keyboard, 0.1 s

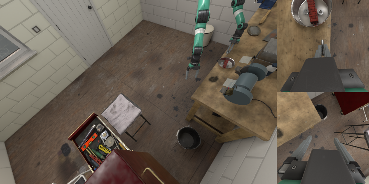R 292 938 616, -8 94 -34, -97 -16 -20, 80. L 761 1067 971, -25 89 -38, -81 2 58, 8. Base. Camera 1106, -18 86 48, 98 21 0

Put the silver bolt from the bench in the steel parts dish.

L> a9 r8 s11 x8
